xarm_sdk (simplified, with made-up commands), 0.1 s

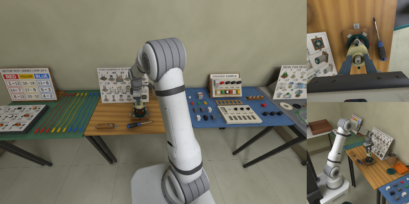R 577 118 151, 0 1 -100, -98 17 0, 33. Base. Camera 3 133 710, 69 -15 -71, -21 -98 0
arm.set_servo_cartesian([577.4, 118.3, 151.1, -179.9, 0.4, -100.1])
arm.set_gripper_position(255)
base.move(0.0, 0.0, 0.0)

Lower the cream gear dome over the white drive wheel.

arm.set_servo_cartesian([577.6, 118.3, 150.8, -179.9, 0.5, -100.1])
arm.set_gripper_position(332)
